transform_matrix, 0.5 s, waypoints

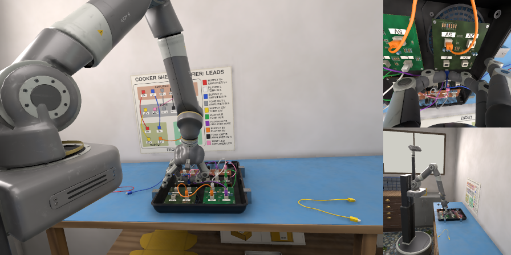R 540 2 65, 18 22 -96, -40 91 13, 4, tips 0 -15 158, 30 95 177, 0 13 161, -30 94 176. Base. Camera -128 -424 437, 85 50 -19, 49 -87 -8
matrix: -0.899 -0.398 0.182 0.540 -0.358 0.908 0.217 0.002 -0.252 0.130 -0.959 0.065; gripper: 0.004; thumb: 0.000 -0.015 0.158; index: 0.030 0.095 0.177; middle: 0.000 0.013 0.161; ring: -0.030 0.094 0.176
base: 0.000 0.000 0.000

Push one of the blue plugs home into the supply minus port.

matrix: -0.898 -0.392 0.199 0.532 -0.362 0.916 0.171 -0.002 -0.249 0.081 -0.965 0.066; gripper: 0.000; thumb: 0.000 -0.009 0.154; index: 0.030 0.094 0.177; middle: 0.000 0.004 0.156; ring: -0.030 0.094 0.177
